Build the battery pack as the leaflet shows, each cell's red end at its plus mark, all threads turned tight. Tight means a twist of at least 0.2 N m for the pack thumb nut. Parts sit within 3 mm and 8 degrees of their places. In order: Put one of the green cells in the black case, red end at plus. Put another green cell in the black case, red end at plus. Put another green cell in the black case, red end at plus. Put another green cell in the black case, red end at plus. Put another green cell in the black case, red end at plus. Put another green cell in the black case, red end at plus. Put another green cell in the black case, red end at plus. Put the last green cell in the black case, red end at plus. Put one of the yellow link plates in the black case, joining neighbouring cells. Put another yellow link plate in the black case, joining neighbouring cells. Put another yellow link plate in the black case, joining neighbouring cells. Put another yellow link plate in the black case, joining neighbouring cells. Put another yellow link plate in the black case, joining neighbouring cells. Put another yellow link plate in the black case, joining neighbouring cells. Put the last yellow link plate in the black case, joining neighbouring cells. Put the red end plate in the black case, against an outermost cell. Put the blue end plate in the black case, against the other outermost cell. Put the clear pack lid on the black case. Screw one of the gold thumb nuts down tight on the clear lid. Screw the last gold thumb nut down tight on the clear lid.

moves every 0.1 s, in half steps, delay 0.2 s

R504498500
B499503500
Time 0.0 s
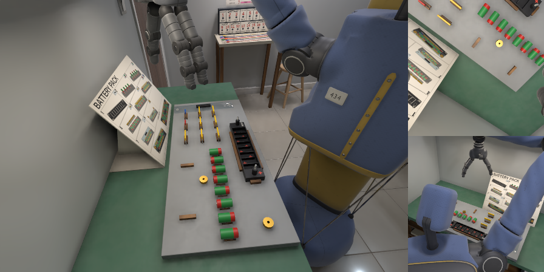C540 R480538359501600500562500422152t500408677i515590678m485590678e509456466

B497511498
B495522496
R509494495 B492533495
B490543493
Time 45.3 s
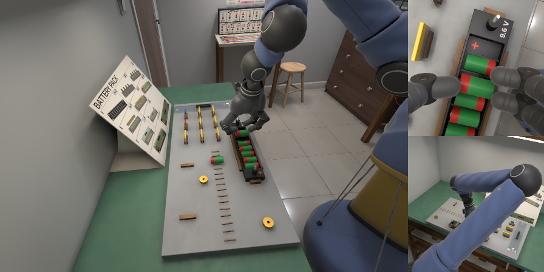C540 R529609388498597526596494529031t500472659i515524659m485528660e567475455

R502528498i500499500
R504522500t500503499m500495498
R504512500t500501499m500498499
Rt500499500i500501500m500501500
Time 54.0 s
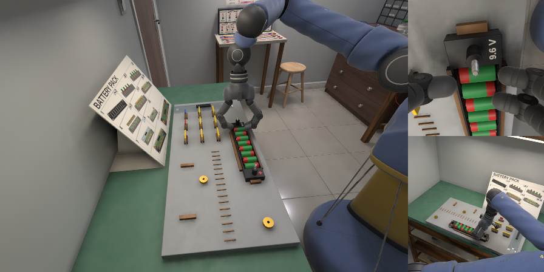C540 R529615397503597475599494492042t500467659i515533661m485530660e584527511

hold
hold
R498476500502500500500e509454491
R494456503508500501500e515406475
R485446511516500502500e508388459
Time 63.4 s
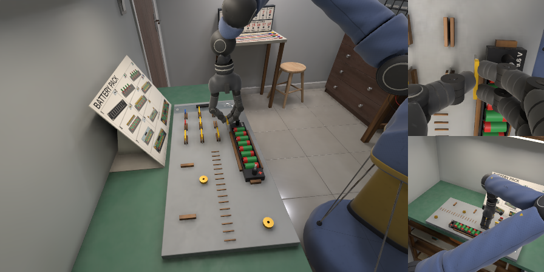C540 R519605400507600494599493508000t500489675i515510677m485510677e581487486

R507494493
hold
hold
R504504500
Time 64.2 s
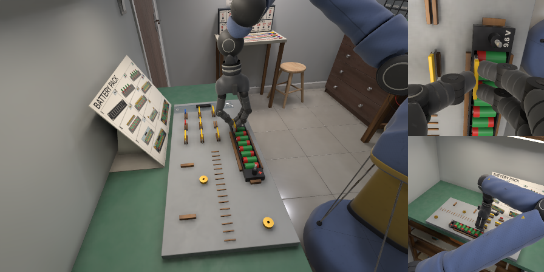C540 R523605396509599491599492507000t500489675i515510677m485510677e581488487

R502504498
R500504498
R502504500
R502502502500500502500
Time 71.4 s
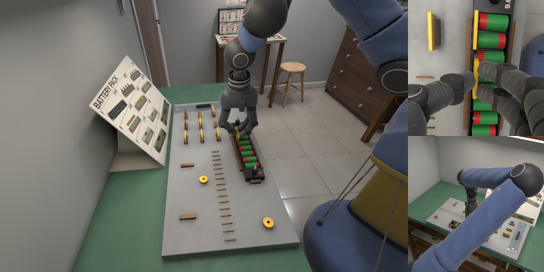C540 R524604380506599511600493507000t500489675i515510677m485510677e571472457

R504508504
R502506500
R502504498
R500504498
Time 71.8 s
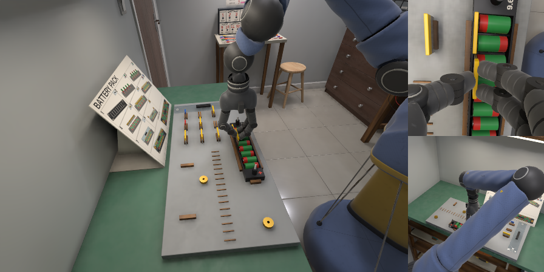C540 R524607381507599509600493507000t500489675i515510677m485510677e570474460

R500504498
R502504496
R502502496
R504502500492500501500
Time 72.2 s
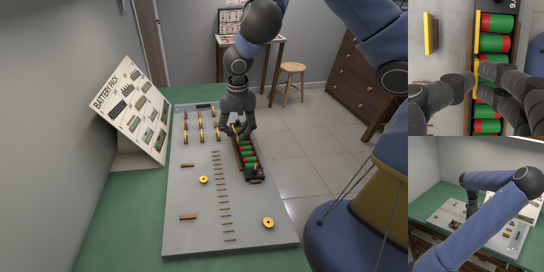C540 R524609381507599509600493507000t500489675i515510677m485510677e569475459

R503502506484500500500
R503504508484500498500
R501502506490500499500
R502500500
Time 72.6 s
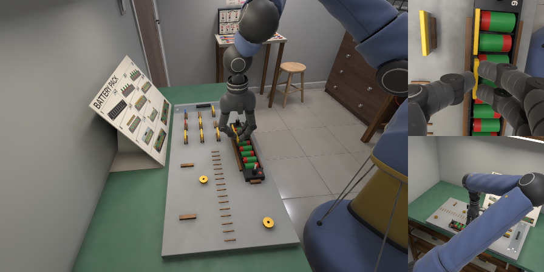C540 R524610382507600502600493507000t500489675i515510677m485510677e571478466

hold
hold
hold
hold
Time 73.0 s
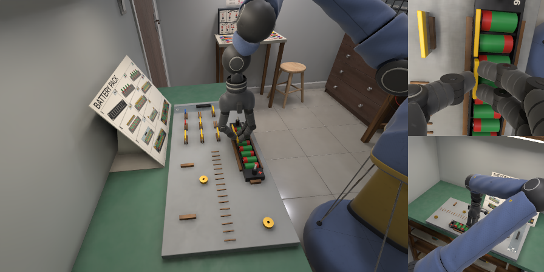C540 R524610382507600499599493508000t500489675i515510677m485510677e571482470

hold
Rt500513494i500489495m500489495
Rt500499500i500499500m500499500
Rt500499500i500501500m500501500
Rt500498500i500503500m500503500
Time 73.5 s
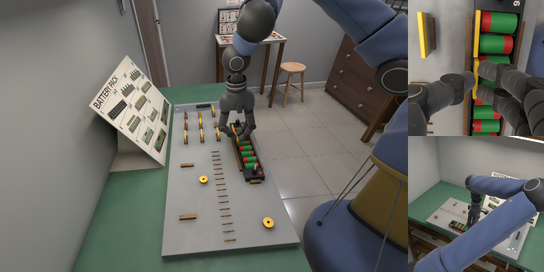C540 R524610382507600499599493507000t500489675i515510677m485510677e571482471

Rt500498500i500503500m500503500
hold
hold
Rt500499500i500502500m500502500
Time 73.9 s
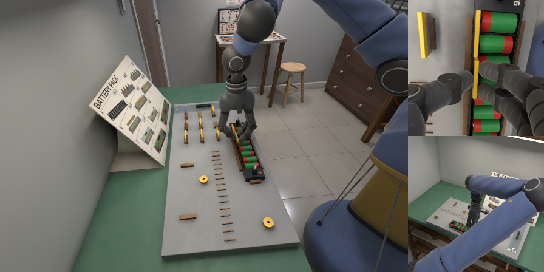C540 R524610382507600499599493507004t500486676i515513678m485513678e571482470

R496486502t500499500i500503500m500502500
R485466505t500498500m500502500
R461462512m500502500
R430478521
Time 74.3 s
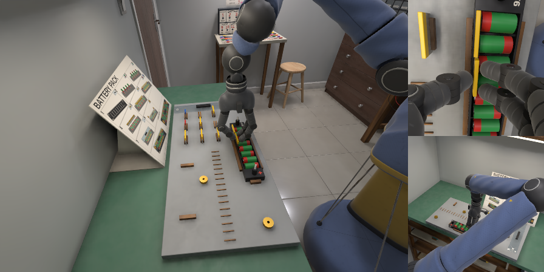C540 R524610382507600499599493508008t500484676i515515678m485515678e571481470

R405498529502500500500
R396508532t500499500
R407506527502500502500t500500501
R429504523
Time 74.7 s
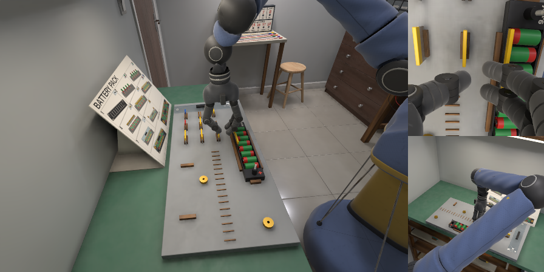C540 R507606387508600499599492508011t500482676i515516678m485516678e568480465

R456500514502500502500
R481498506
hold
hold
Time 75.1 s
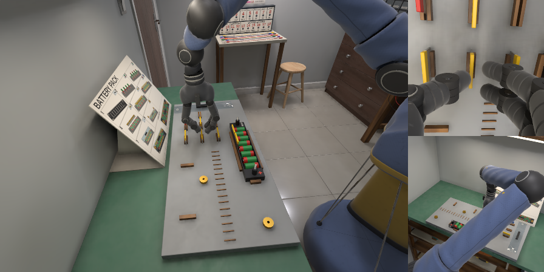C540 R493607391508600500599492507011t500482677i515516678m485516678e565480460

hold
R504508498
R504518498502500502500
R502522498
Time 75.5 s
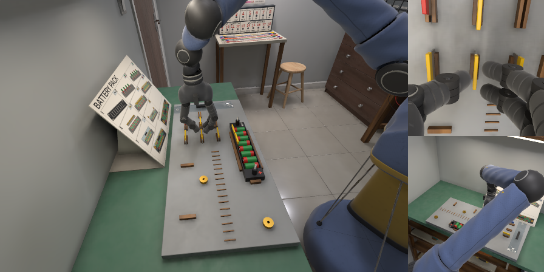C540 R492607392508600500599493507011t500482677i515516678m485516678e565480460

R504518498t500505500i500496500m500497500
R504512500m500496500
Rt500506499i500496500
Rt500506500i500495500m500496500
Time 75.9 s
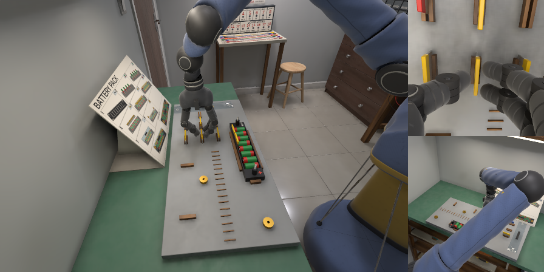C540 R493612391507600501599493507008t500485677i515515678m485515678e563482460

Rt500501500m500496500
Rt500504498i500497499m500497499
Rt500515492i500489495m500489495
R502494498t500526486i500482491m500482491
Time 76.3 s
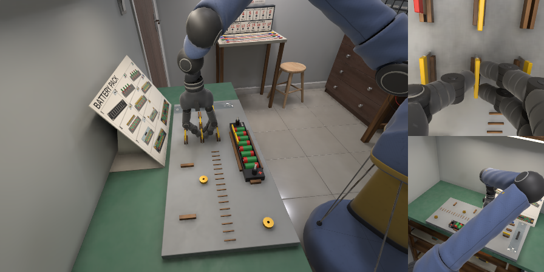C540 R493612391507600501600493507002t500487677i515512679m485512678e563482460

R506476497t500528484i500479489m500480490e500502504
R513456491m500479490e508490501
R532446477502500500500i500479490e515476491
R554446461506500501500e518470482
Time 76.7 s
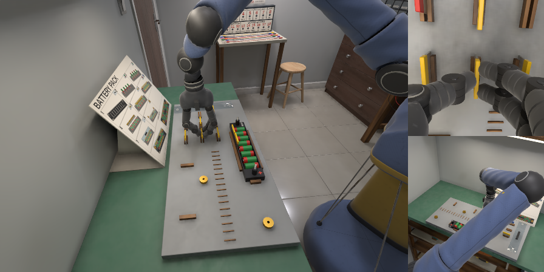C540 R493611391507600501600493507000t500490676i515511678m485511677e564482460

R567458451508500501500e512472477
R574474445508500501500e507474473
R578484444506500499500
R578488444506500499500
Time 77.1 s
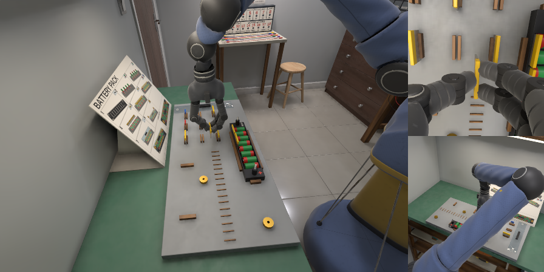C540 R503601384506600504600494507000t500490676i515511677m485511677e568475458

R576496443506500499500e484500476
R570506447506500499500e472520483
R548524465e469526489
R524530482
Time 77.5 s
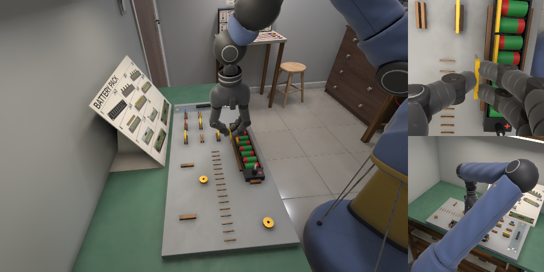C540 R519598372505599510600494507000t500490676i515511677m485511677e569471452

R511520495
R506506499500500500500
hold
R502496498
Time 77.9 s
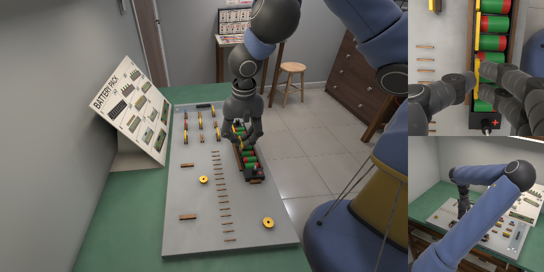C540 R525604367506599511600494507000t500490676i515511677m485511677e564474449

hold
R500504502498502498500
R500510502496504496500
R502510502
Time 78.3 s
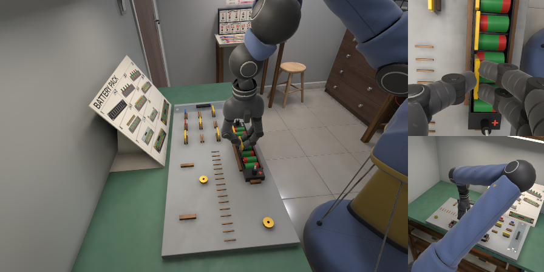C540 R525604367505599511600494507000t500490676i515511677m485511677e564474449

R504508502
R504506500
R500504500
R500504500
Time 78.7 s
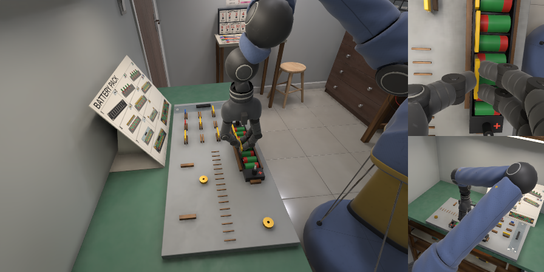C540 R525607368508599510600492505000t500490676i515511677m485511677e563476450

R500504498
R502504496
R502502496
R502502500492500499500
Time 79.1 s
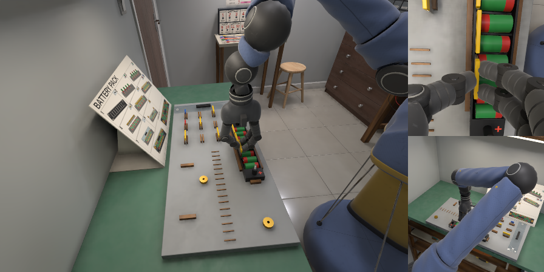C540 R525608368508599510600492505000t500490676i515511677m485511677e562477450

R503502506486500499500
R503504508486500501500
R504502504488500501500
R504500500
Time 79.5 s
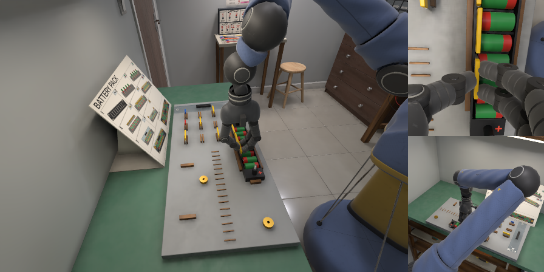C540 R525609368508600505599491505000t500490676i515511677m485511677e562480456

R502498500
hold
hold
hold
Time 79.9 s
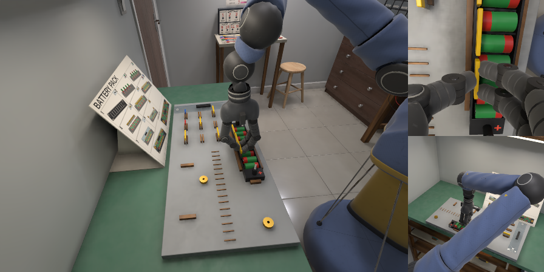C540 R525610368508600500599492506000t500490676i515511677m485511677e563483461

hold
Rt500514493i500489495m500489495
Rt500499500i500499500m500499500
Rt500499500i500501500m500501500
Rt500498500i500503500m500503500
